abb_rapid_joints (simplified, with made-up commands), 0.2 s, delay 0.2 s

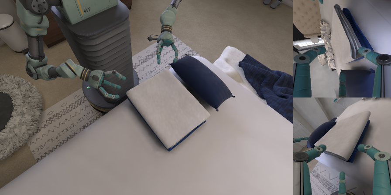R joints -7 30 -12 138 -160 59 -52, 425 -124 130, 74 58 -36, 9 -61 -79, 98, tips 0 -54 147, 46 26 146, -55 33 146. L joints 60 70 -96 131 -4 -23 106, 446 169 145, 63 -66 -41, -56 -2 -83, 96, tips 0 55 147, 47 -27 147, -52 -28 146. Torso joints 289. Camera 796 -296 778, -32 33 -89, 66 75 4
T_ROB_R: MoveAbsJ [-7.0,29.6,-12.2,137.8,-159.5,58.7,-52.5], v10, fine, tool0;
T_ROB_R: g_MoveTo 98.3;
T_ROB_R: Set_thumb [0.0,-53.6,146.5];
T_ROB_R: Set_index [46.4,26.3,146.5];
T_ROB_R: Set_middle [-55.5,32.9,146.2];
T_ROB_L: MoveAbsJ [59.5,70.4,-95.6,131.3,-4.3,-23.2,106.5], v10, fine, tool0;
T_ROB_L: g_MoveTo 96.4;
T_ROB_L: Set_thumb [0.0,54.6,146.5];
T_ROB_L: Set_index [47.5,-27.3,146.8];
T_ROB_L: Set_middle [-52.1,-28.3,146.2];
Set_torso [289.0];

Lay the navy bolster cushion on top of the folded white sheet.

T_ROB_R: MoveAbsJ [-19.2,43.0,3.5,141.3,-139.9,48.6,-52.7], v400, fine, tool0;
T_ROB_R: g_MoveTo 91.7;
T_ROB_R: Set_thumb [0.0,-53.2,146.6];
T_ROB_R: Set_middle [-46.5,26.8,146.1];
T_ROB_L: MoveAbsJ [98.0,69.4,-115.9,135.1,52.2,-34.9,66.0], v800, fine, tool0;
T_ROB_L: g_MoveTo 92.5;
T_ROB_L: Set_thumb [0.0,54.3,146.5];
T_ROB_L: Set_index [47.9,-27.6,146.8];
T_ROB_L: Set_middle [-46.8,-26.9,146.2];
